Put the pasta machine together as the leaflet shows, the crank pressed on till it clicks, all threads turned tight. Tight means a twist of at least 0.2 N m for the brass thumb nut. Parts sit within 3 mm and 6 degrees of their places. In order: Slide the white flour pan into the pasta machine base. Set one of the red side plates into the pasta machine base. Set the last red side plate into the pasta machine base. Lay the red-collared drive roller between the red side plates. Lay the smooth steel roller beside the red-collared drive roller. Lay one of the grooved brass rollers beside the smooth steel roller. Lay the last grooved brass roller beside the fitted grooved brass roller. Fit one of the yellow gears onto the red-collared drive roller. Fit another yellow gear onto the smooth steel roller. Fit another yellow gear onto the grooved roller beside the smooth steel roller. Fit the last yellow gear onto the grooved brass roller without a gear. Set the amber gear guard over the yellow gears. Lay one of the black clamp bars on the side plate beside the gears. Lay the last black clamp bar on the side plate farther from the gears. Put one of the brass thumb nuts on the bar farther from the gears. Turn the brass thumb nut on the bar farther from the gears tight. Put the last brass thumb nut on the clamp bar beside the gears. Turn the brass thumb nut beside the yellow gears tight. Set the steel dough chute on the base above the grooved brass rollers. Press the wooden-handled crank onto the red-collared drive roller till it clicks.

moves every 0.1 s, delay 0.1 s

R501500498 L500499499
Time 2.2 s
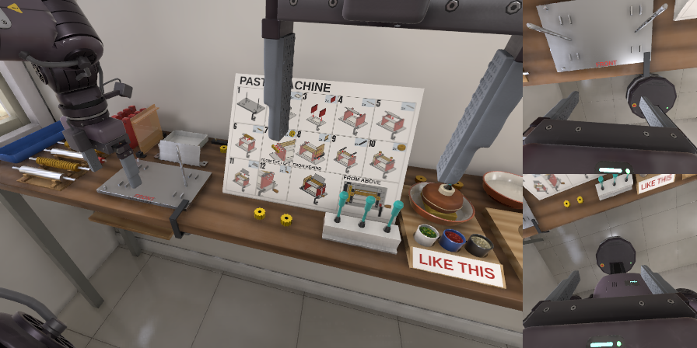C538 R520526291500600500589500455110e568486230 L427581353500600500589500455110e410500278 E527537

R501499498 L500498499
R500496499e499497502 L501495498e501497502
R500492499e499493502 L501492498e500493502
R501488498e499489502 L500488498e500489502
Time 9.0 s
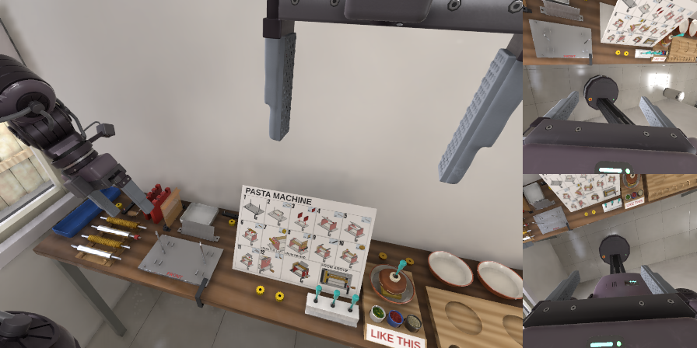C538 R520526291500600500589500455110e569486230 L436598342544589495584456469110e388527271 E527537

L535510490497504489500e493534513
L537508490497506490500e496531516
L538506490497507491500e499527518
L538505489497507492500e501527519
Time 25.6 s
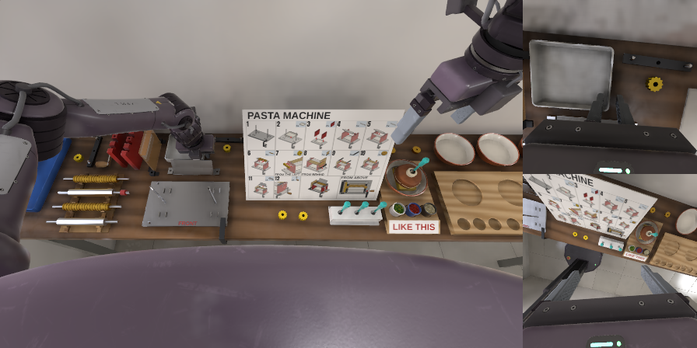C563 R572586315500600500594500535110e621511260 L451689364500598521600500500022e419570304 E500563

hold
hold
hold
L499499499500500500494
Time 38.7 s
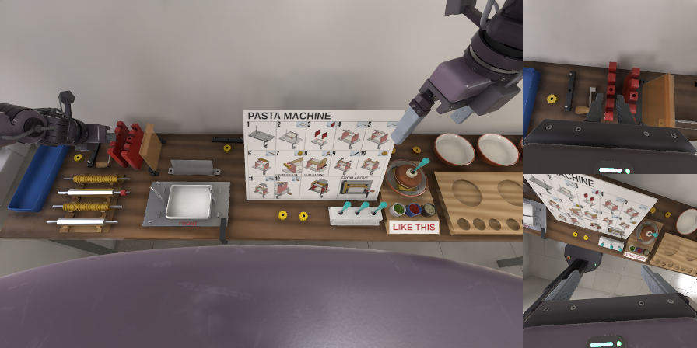C563 R572586315500600500594500535110e621511260 L384662364500587550600500500023e379556268 E500563

hold
hold
hold
L502499499
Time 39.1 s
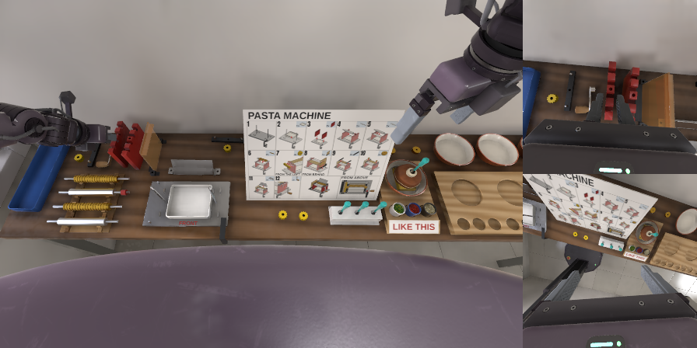C563 R572586316500600500594500535110e621511260 L384662364500587550600500500023e379556268 E500563

L502498499
hold
hold
hold
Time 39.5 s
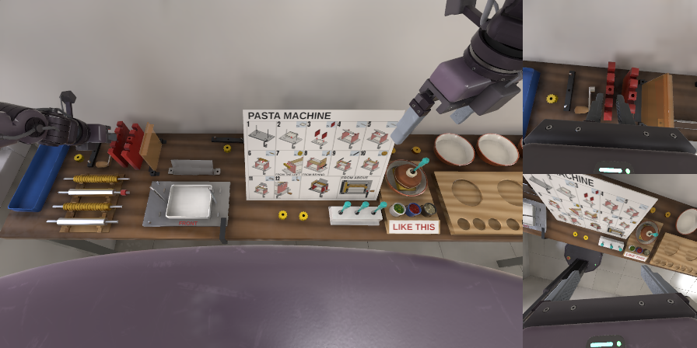C563 R572586316500600500594500535110e621511260 L384662364500587550600500500023e379556268 E500563

L500506502
L501513505
L501516507
L501516509
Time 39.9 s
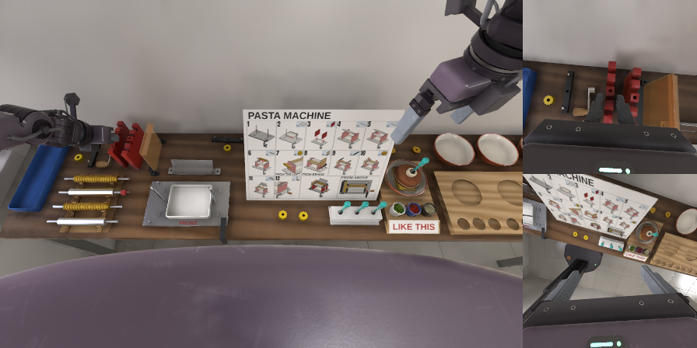C563 R572586316500600500594500535110e621511260 L384667366500587550600500500023e381559272 E500563

L501514507
L501510505
L501508503
L501506503
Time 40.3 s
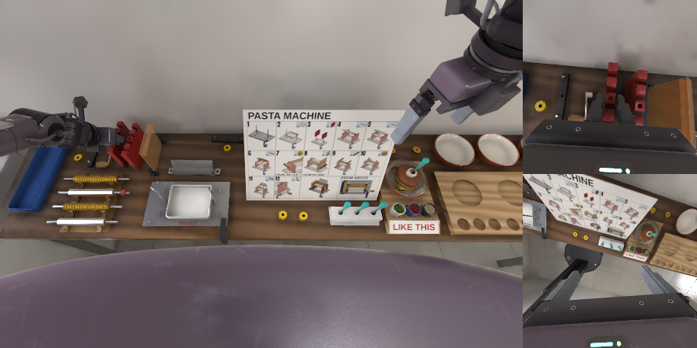C563 R572586315500600500594500535110e621511260 L384673369500587550600500500023e384562276 E500563

L500503501
hold
L501499499
L501499499500500500477
hold
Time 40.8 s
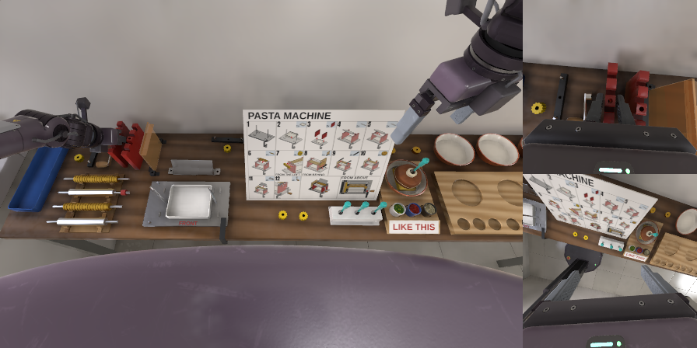C563 R572586315500600500594500535110e621511260 L384674370500587550600500500023e385563277 E500563

hold
hold
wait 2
L501497499
L501490499
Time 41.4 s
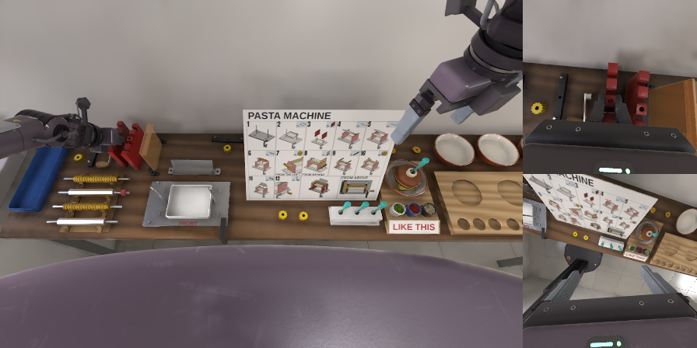C563 R572586315500600500594500535110e621511260 L384674370500587550600500500016e385563277 E500563

L500481499
L500472499
L501465498
L504457497e491479489
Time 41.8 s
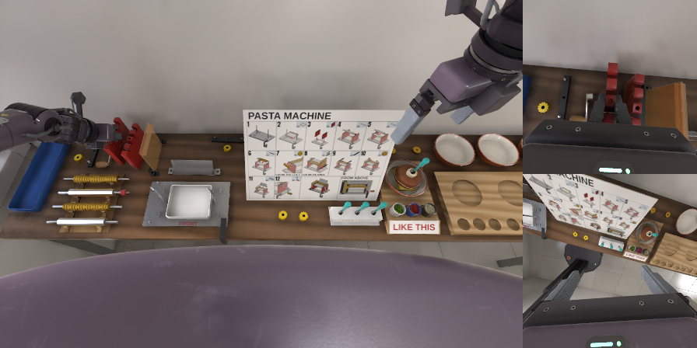C563 R572586315500600500594500535110e621511260 L384665369500587550600500500016e381558273 E500563

L507453493
L516458484
L526467475
L532475469
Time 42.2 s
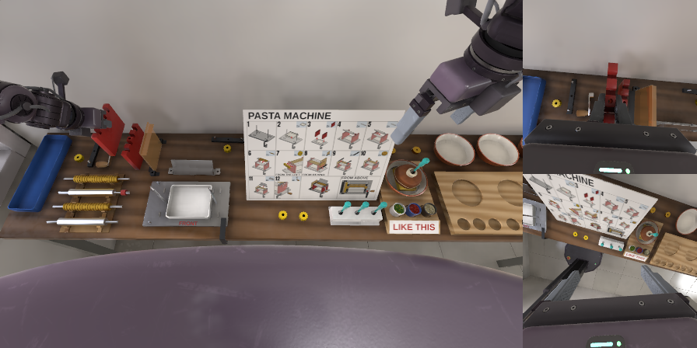C563 R572586315500600500594500535110e621511260 L389647364500587550600500500016e376551262 E500563

L535480467
L536483466
L536483466
L535484465
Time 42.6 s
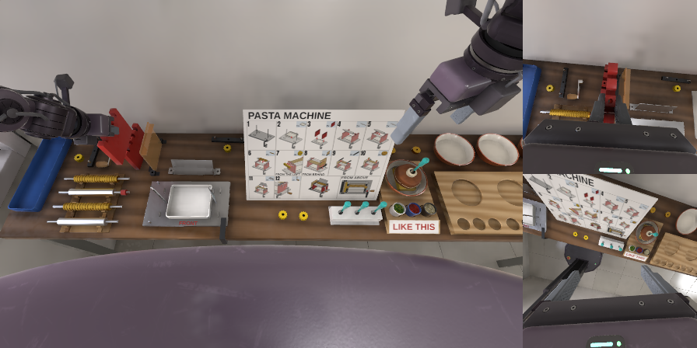C563 R572586316500600500594500535110e621511260 L404639351500587550600500500016e373550252 E500563

L535484466
L535483466
L535483466
L536483466
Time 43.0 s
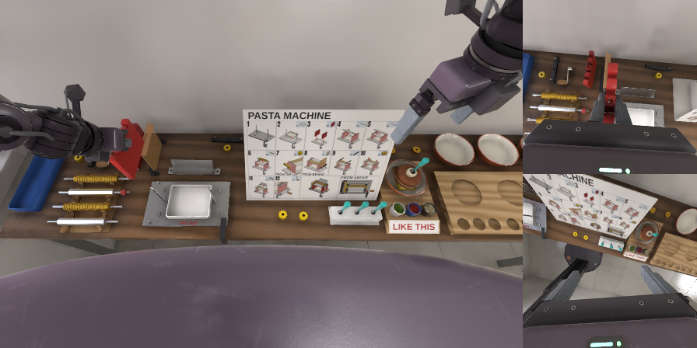C563 R572586316500600500594500535110e621511260 L419632336500587550600500500016e372549245 E500563

L534487467
L528501473
L520516480
L507522489
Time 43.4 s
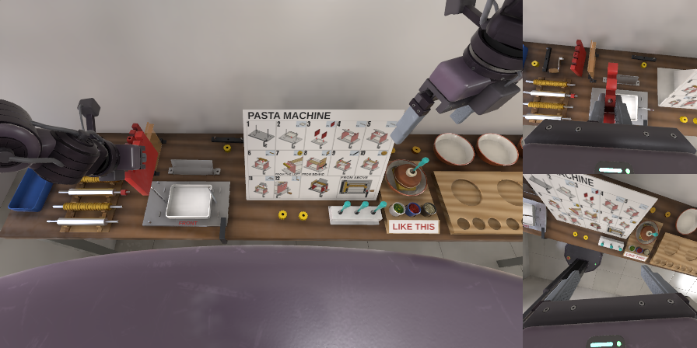C563 R572586316500600500594500535110e621511261 L432630324500586550600500500016e372550248 E500563

L496519496
L494510498
hold
L500499498
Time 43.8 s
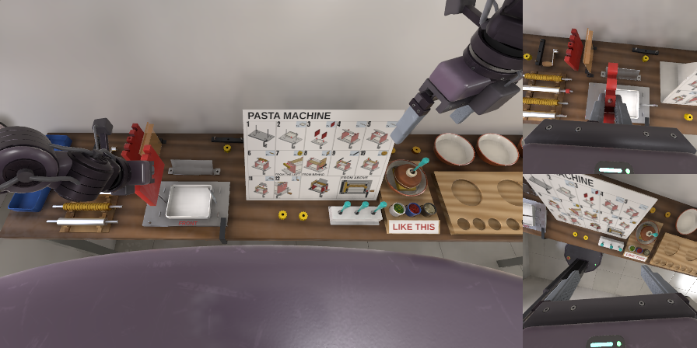C563 R572586316500600500594500535110e621511260 L432637322500587550600500500016e372551246 E500563

hold
L500499499
L498499499
L496500499
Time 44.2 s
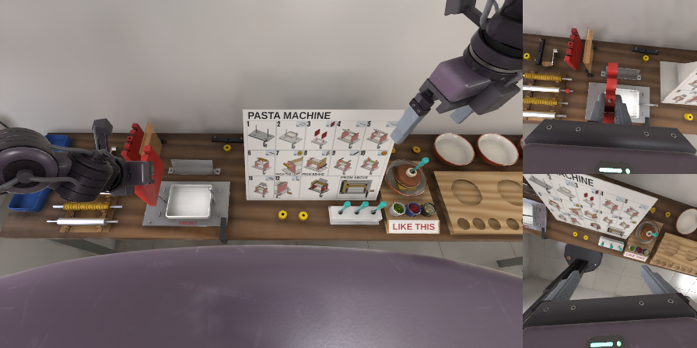C563 R572586316500600500594500535110e621511260 L432637322500587550600500500016e372551245 E500563

L495500499
L495500498
L496500498500500500500
L496500498
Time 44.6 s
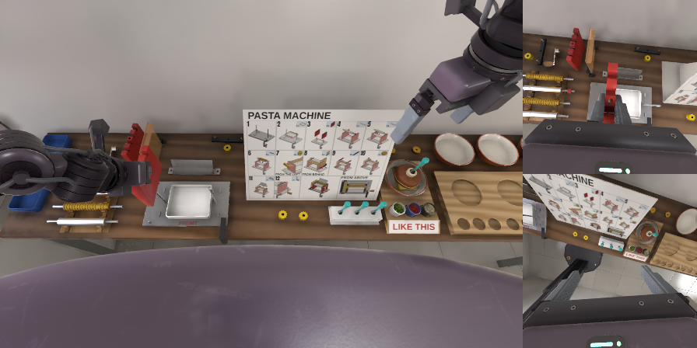C563 R572586316500600500594500535110e621511260 L430638322500587550600500500016e372550243 E500563

L495500499
L495500499
L496501498499500500500
L496501498
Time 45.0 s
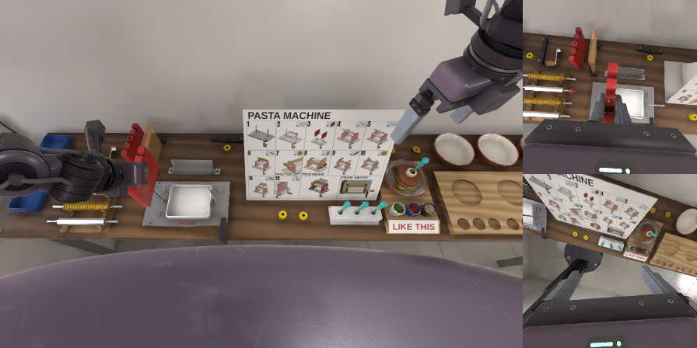C563 R572586316500600500594500535110e621511260 L427638322500587549600500500016e372550241 E500563

L498502499
L499503499
L500504499
L501504498
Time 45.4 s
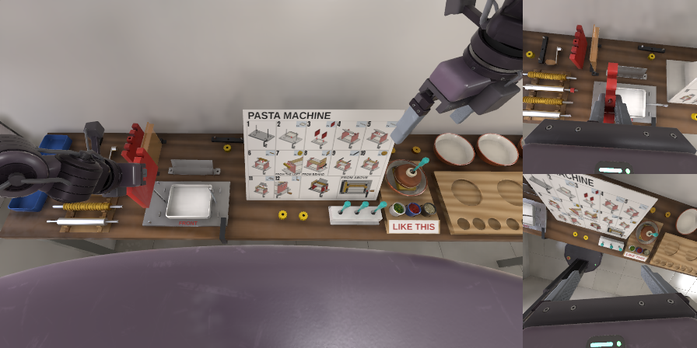C563 R572586316500600500594500535110e621511261 L426640322500587549600500500016e372550242 E500563

L501504498
L500504499
L500503499
L500503499
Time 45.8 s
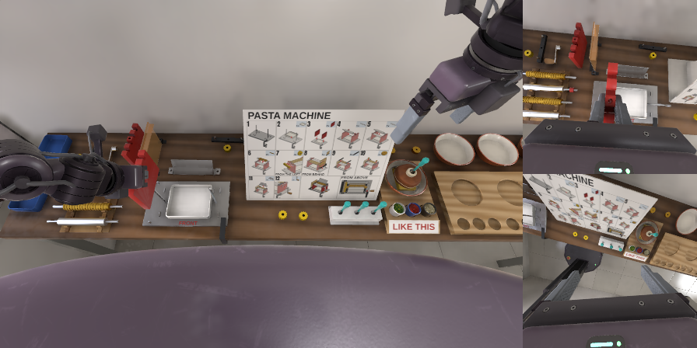C563 R572586316500600500594500535110e621511261 L426642322500587549600500500016e372551242 E500563

L499502500
L499501501
L501500499
L503500498
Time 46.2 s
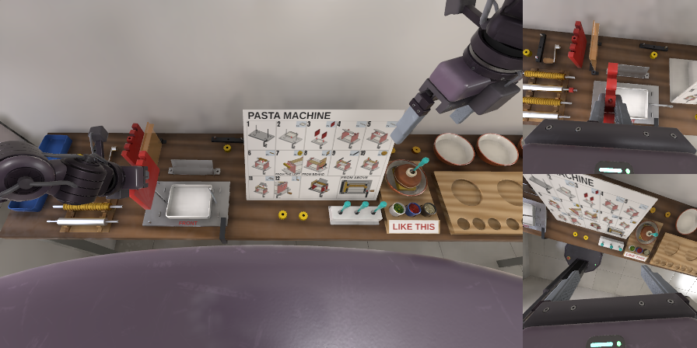C563 R572586316500600500594500535110e621511261 L426644322500588548600500500016e372551243 E500563

L505500497
L502500498
L499499497
L497499497
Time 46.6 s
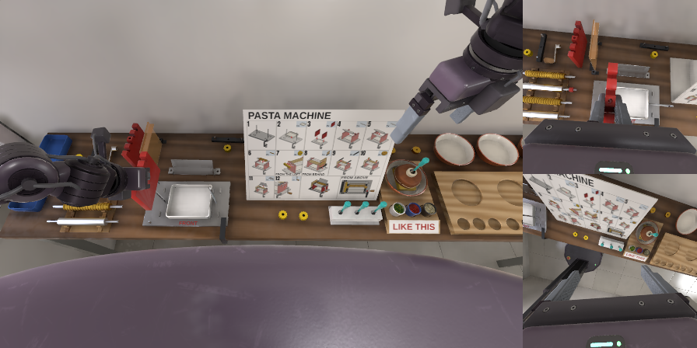C563 R572586316500600500594500535110e621511260 L427644321500587549600500500016e372551243 E500563

L499499498
L501500499
L502502500
L501503499
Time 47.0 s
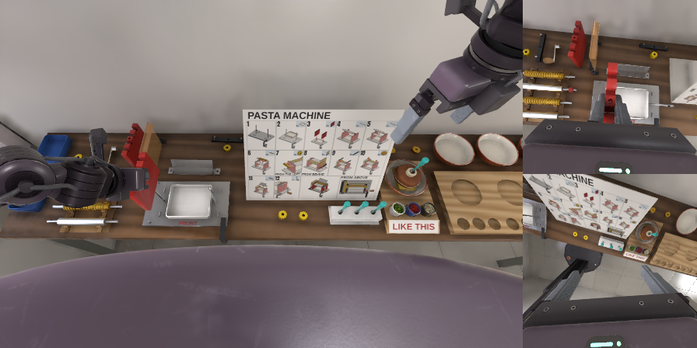C563 R572586316500600500594500535110e621511261 L426644321500587549600500500016e372551243 E500563

hold
hold
hold
hold
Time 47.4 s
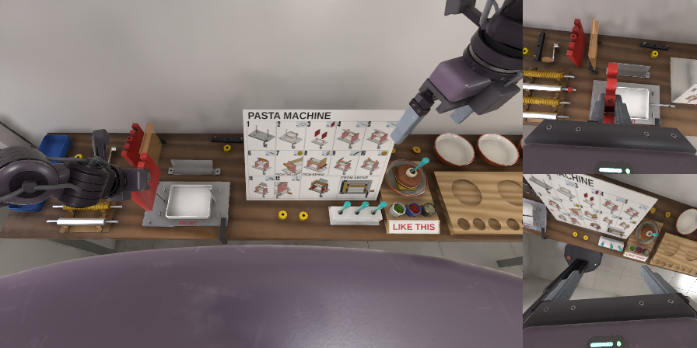C563 R572586316500600500594500535110e621511260 L426645321500587549600500500016e372551243 E500563

hold
L500507499
L500515499
L501520499500501500500
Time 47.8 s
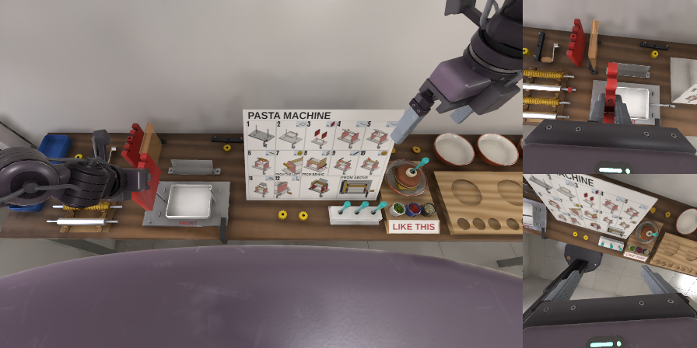C563 R572586316500600500594500535110e621511261 L426648322500587549600500500016e372552245 E500563

L501523499
L500524499501501500500
L500524498501502500500
L500523499
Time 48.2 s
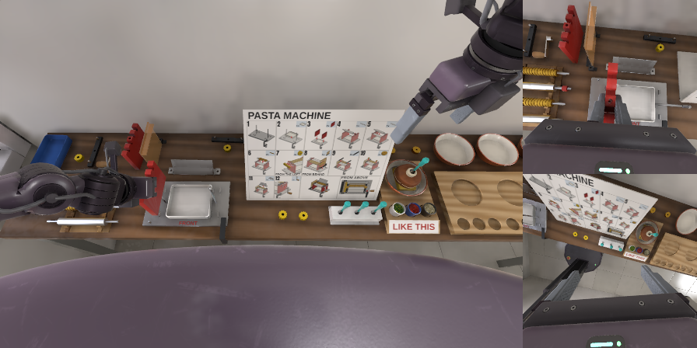C563 R572586316500600500594500535110e621511261 L426659322501587549600500499016e373555250 E500563

L501521499500501500500e504506517
L501516499
L501510499
L501506499
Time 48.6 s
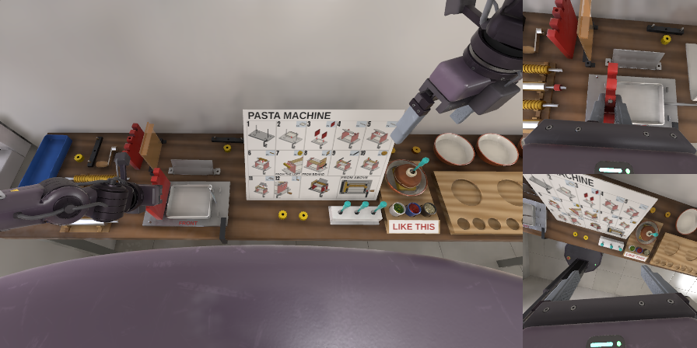C563 R572586316500600500594500535110e621511261 L427668321502587549600500497016e374557255 E500563

L500502499
L500501499
L500501499499499500500
L500501499499498500500
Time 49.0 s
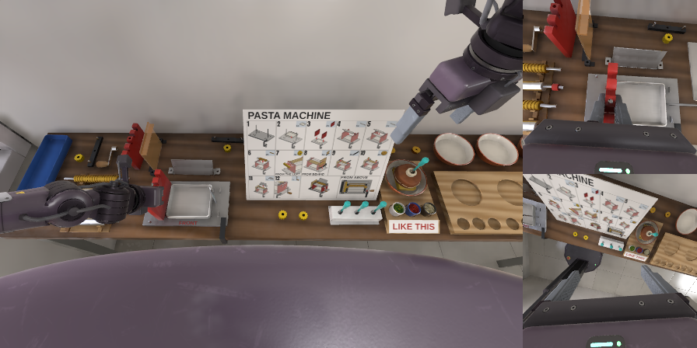C563 R572586316500600500594500535110e621511261 L426669322502587550600500497016e374557256 E500563

L500501499499498500500
L500501499499498500500
L500501499499497500500
hold
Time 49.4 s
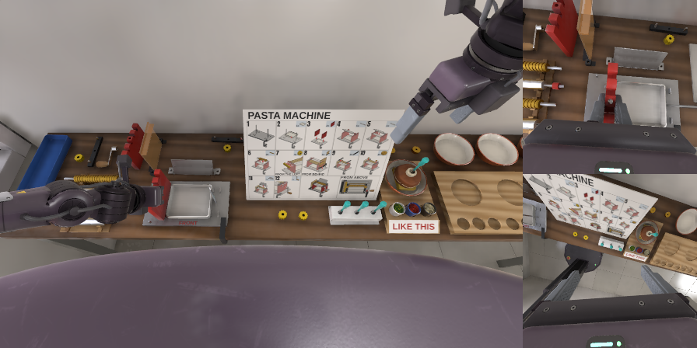C563 R572586316500600500594500535110e621511261 L426669322500587549600500500016e374558256 E500563

L500501499500498500500
L500501499500498500500
L500502499
L500502499500500500500
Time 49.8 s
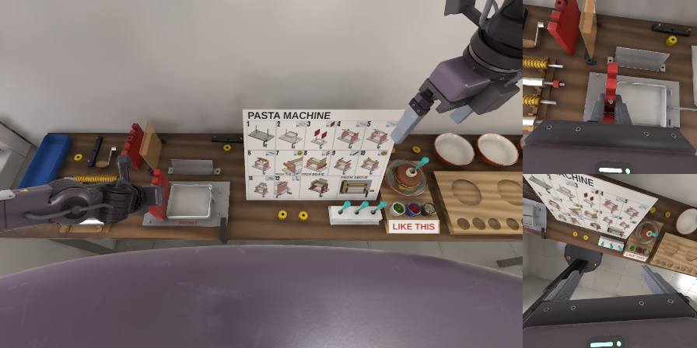C563 R572586316500600500594500535110e621511261 L426669322499587549600500503016e375558257 E500563

L500504499500501500500
L500505499500502500500
L500507499
L500507499500502500500
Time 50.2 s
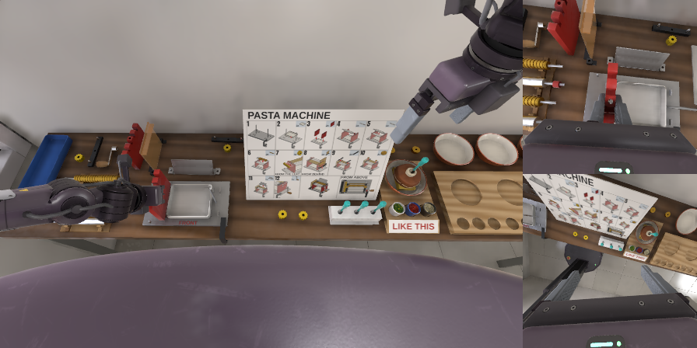C563 R572586316500600500594500535110e621511262 L426669322499587549600500502016e374558258 E500563

hold
hold
L500505499
L500502499
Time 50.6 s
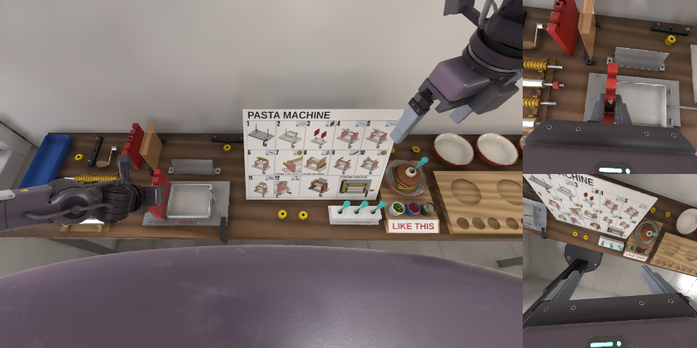C563 R572586316500600500594500535110e620511262 L426669322500587549600500501016e374558258 E500563

L500500499500498500500
L500498499500496500500
hold
L500500499
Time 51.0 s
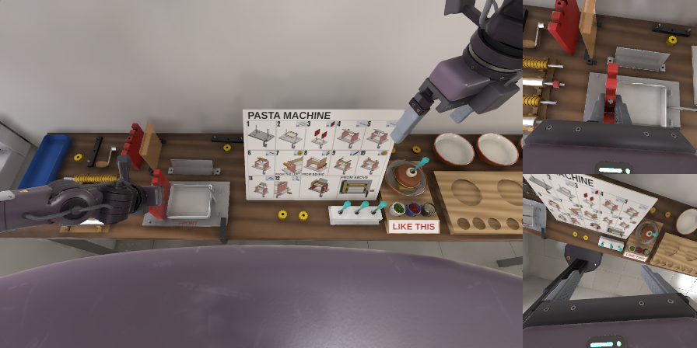C563 R572586316500600500594500535110e621511261 L426669321499587549600500503016e375558256 E500563

L500500499500499500500
L500500499500500500500
L500500499500501500500
L500500499500502500500
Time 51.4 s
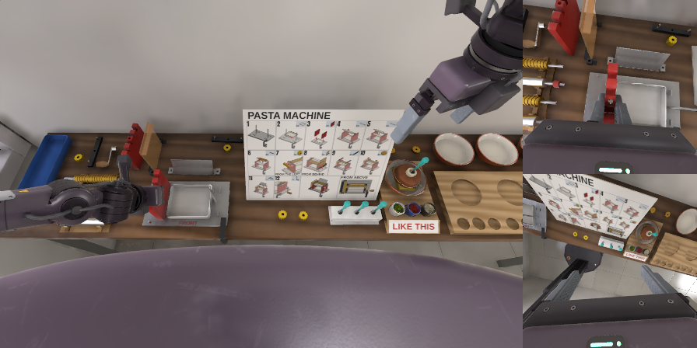C563 R572586316500600500594500535110e621511261 L426669322499587549600500502016e374558257 E500563

L500500499500503500500
L500500499500503500500
L501500499500503500500
hold
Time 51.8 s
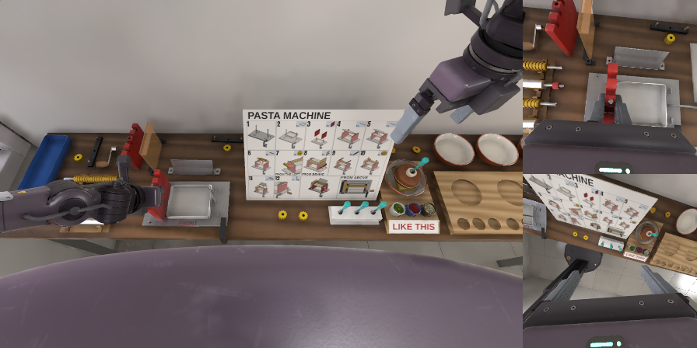C563 R572586316500600500594500535110e621511261 L426669321501587549600500499016e374558256 E500563

L501500499500503500500
hold
L501501499500502500500
L501502499500500500500
L501503499500499500500
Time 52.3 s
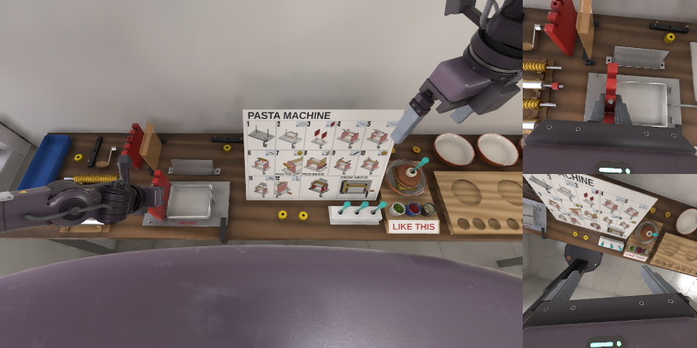C563 R572586316500600500594500535110e621511261 L426669322500587549600500499016e374558256 E500563

L500503499
L500501499500499499500
hold
hold
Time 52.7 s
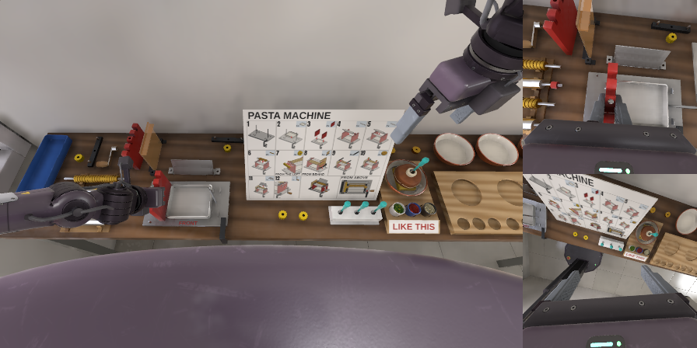C563 R572586316500600500594500535110e621511261 L426671322500587549600500500016e375558257 E500563

hold
L501501499500500500518
hold
hold
hold
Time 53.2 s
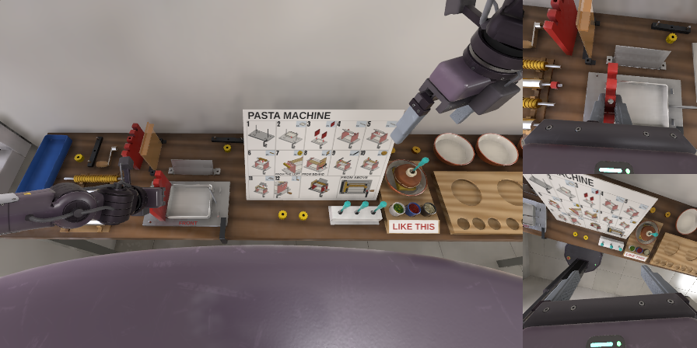C563 R572586316500600500594500535110e621511261 L426671322500587550600500500016e375559257 E500563

hold
hold
L500499499
hold
